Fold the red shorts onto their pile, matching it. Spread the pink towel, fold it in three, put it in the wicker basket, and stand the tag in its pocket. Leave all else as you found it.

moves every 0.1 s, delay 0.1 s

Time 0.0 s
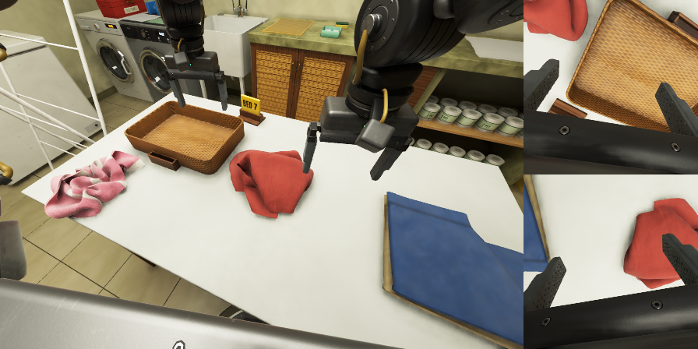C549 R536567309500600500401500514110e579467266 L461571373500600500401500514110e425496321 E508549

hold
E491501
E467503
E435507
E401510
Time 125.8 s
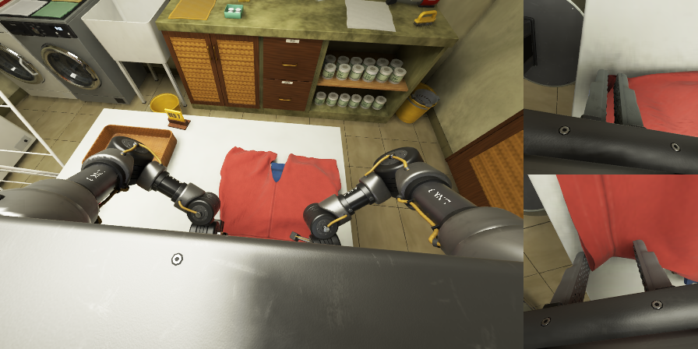C562 R551697277511599512509487599050e587605307 L459700284500600509510491599009e413607318 E505562

R500474498e480485515
R501476498e473481517
R502484499500500499500e478485513
hold
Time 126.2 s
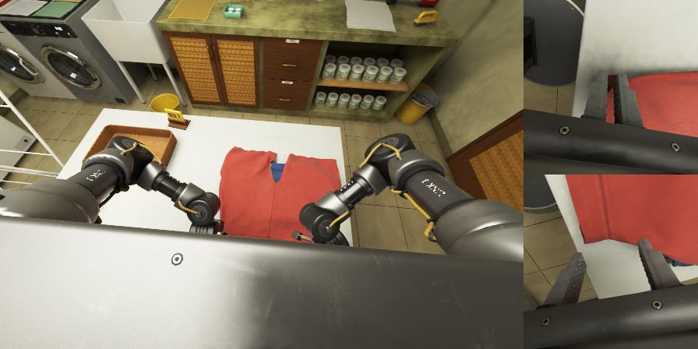C562 R552688276511599512509487599060e580600313 L459700284500600509510491599009e413607318 E505562

hold
hold
hold
hold
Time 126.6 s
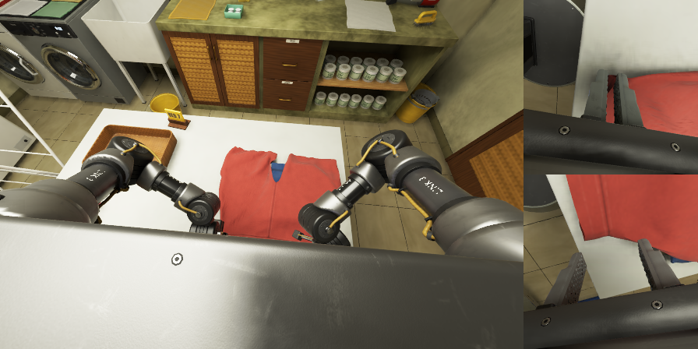C562 R552687276512599512509487599060e578598314 L459700284500600509510491599009e413607318 E505562

hold
R497490513501506502500e499481511
R496480525501513504503e504465518
R495474534501516505500
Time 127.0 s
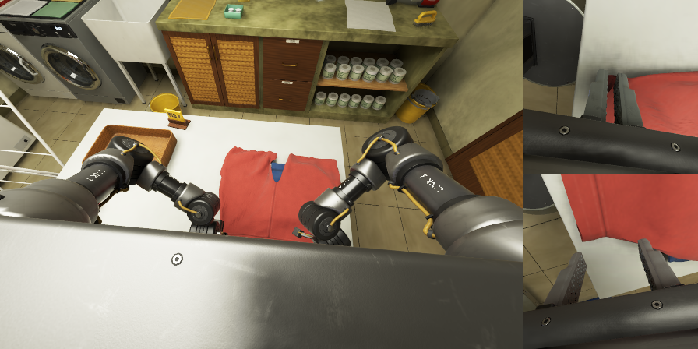C562 R551685279511599513514486598060e578596316 L459700284500600509510491599009e413607318 E505562

R495475533501517505500
R495475533501517505500
R495475533501517504504
R495474533501516504500
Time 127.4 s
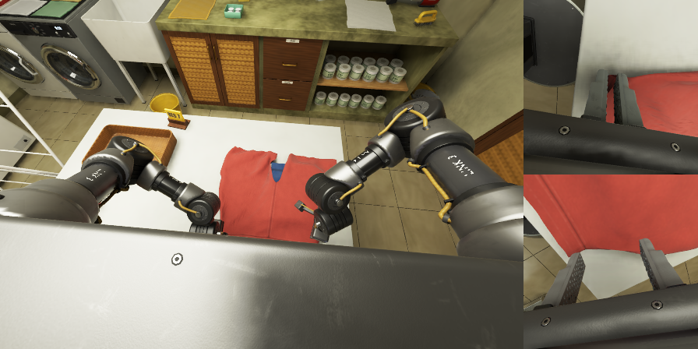C562 R550676291507599512535486593063e584581321 L459700284500600509510491599009e413606317 E505562

R495475533502516505500
R495475534502517505500
R495475534501517505503
R495474533501516505500
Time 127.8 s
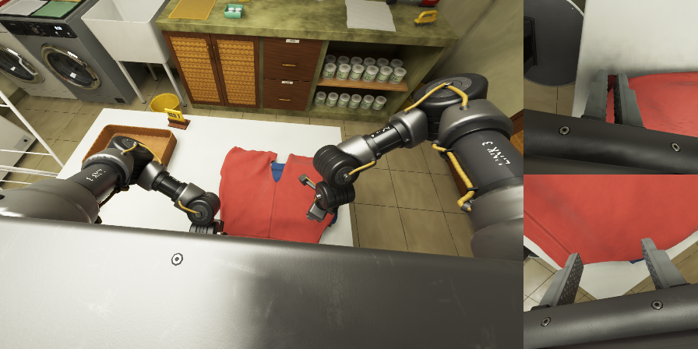C562 R548665306504599512558488581070e592569323 L459700284500600509510491599009e413606318 E505562

R495476533502516505500e511473500
R493482534502518504500
R492489535502518504500
R491493535502518504500
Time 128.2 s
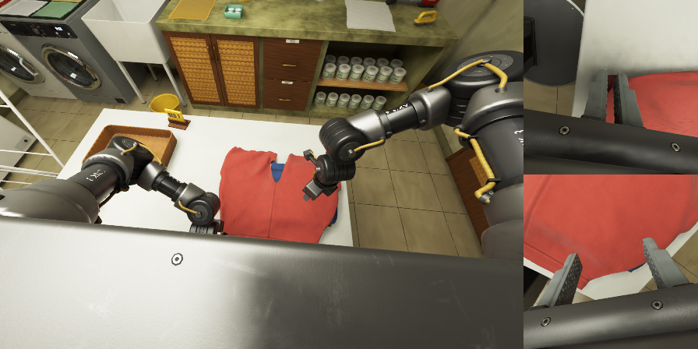C562 R545657319501599514576490564070e596559324 L459700284500600509510491599009e413607318 E505562

R491493535502518504500
R491493535502519504500
R491493534503519503500
R491494535503519503500
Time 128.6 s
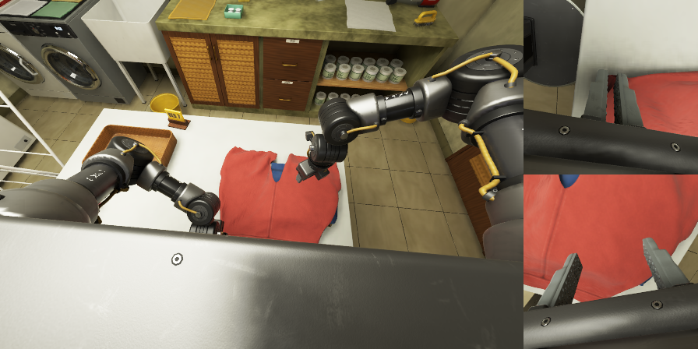C562 R542654333499599516590494543070e596557324 L459700284500600509510491599009e413607317 E505562

R491493535503518504500
R491493535502518504500
R492493535502519504500
R491494535502519504500e487496504
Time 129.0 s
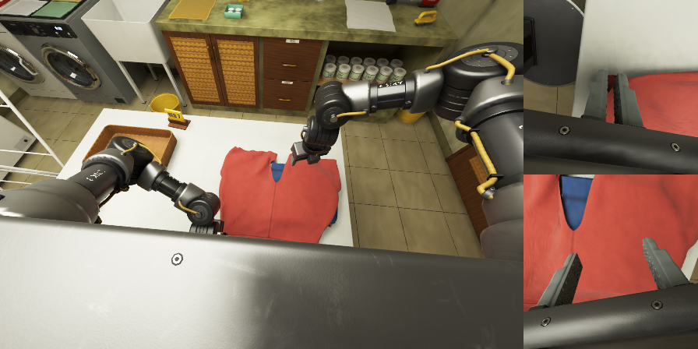C562 R538651347499598519598497519070e593556325 L459700284500600509510491599009e413607318 E505562

R491494535503519504500
R491493536503519503500
R491493535503518504500
R491493535503518504500
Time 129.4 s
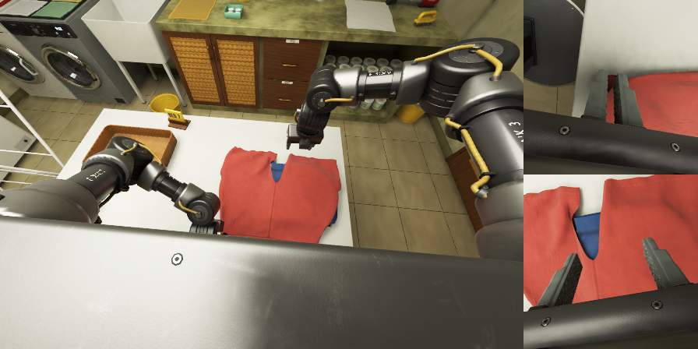C562 R535649361500597523600502493070e588555326 L459700284500600509510491599009e413607317 E505562

R492493534502518504500
R492493535502519504500
R492493535503519503500
R491494534503519503500
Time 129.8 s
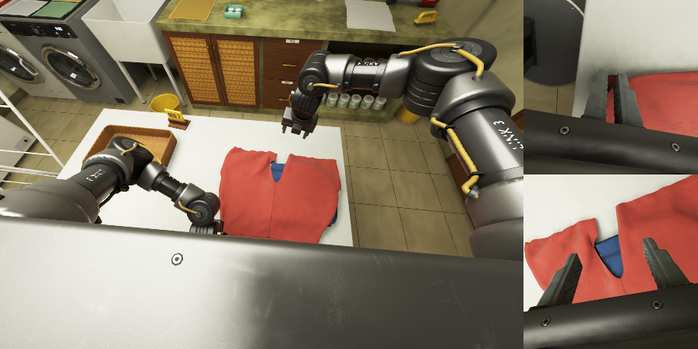C562 R532647375501597525595508468070e580556328 L459700284500600509510491599009e413607317 E505562

R491494532502517503500
R495496521502511503500
R498497509501505501500
hold
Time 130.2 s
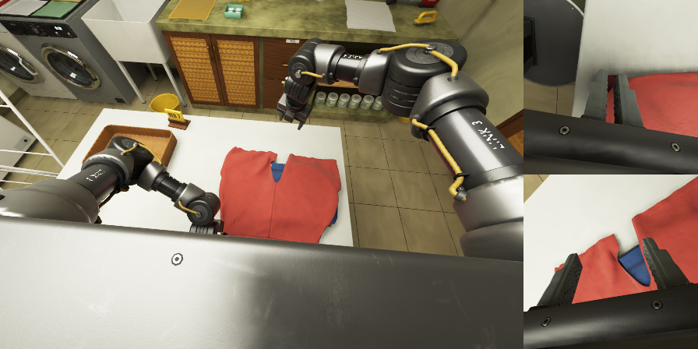C562 R529645385502596527586512451070e571557328 L459700284500600509510491599009e413607317 E505562

hold
R500500500
hold
hold
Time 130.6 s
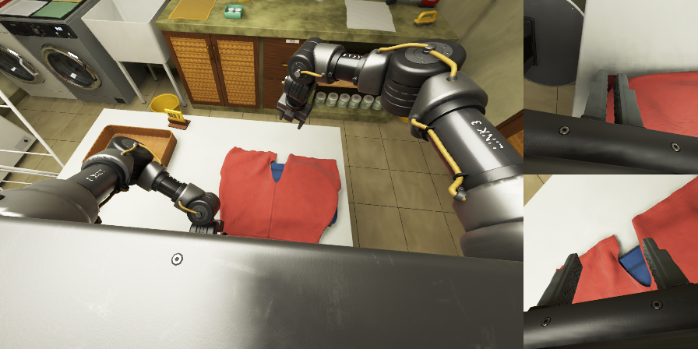C562 R529644385503596527586512450070e570557329 L459700284500600509510491599009e413607318 E505562

hold
R499500499 B500500502
R498500500 L501500500500501500500 B500500504
R496500500500499500500 L501500501 B500500506
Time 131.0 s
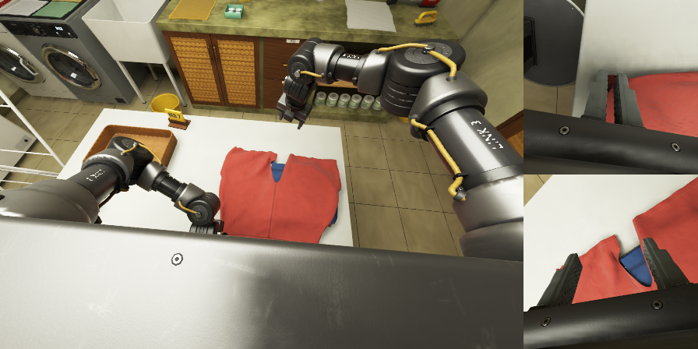C562 R529645385503596527586512450070e570557329 L459700284500600509510491599009e413607317 E505562

R494500501 L501500501 B500500508
R493500501500499500500 L502500502500501500500 B500500510
R494499501500499500500 L503500502 B500500512
R495499500 L504499502500502500500 B500500514
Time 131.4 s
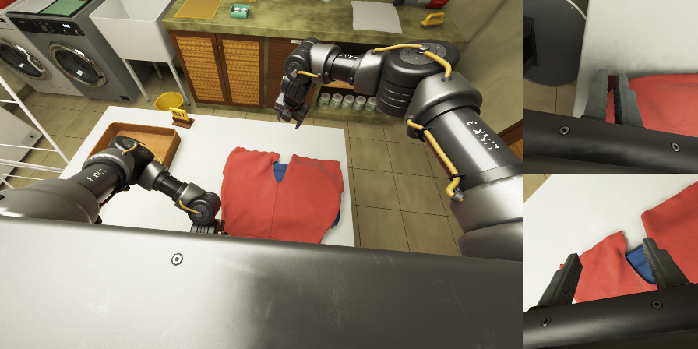C562 R527645386502596527587512451070e569557328 L460700285501600509512491599009e414606318 E505562

R495499500500499500500 L505499502500503500500 B500500516
R495500500 L506500503500503500500 B500500517
R495500501500499500500 L506500504500503500500 B500500518
R496500501 L507500505500503500500 B500500519
